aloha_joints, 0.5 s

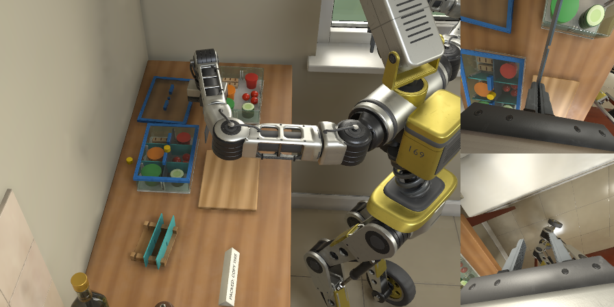R joints 88 83 -67 132 -76 106 108, 294 -312 171, 0 0 -100, -84 -55 0, 48. L joints 96 49 -90 85 94 -95 -18, 502 278 135, 0 0 -100, -81 -58 0, 2. Torso joints 399. Base. Camera -454 1140 1305, 49 -49 -72, -72 -70 -2
[1.682, 0.850, -1.569, 1.486, 1.635, -1.663, -0.309, 0.02, 1.531, 1.444, -1.169, 2.309, -1.328, 1.843, 1.890, 0.43, 0.399, 0.000, 0.000, 0.000]

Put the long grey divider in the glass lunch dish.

[1.637, 0.493, -1.543, 1.249, 1.611, -1.643, -0.163, 0.00, 1.532, 1.444, -1.168, 2.307, -1.327, 1.844, 1.890, 0.43, 0.399, 0.000, 0.000, 0.000]
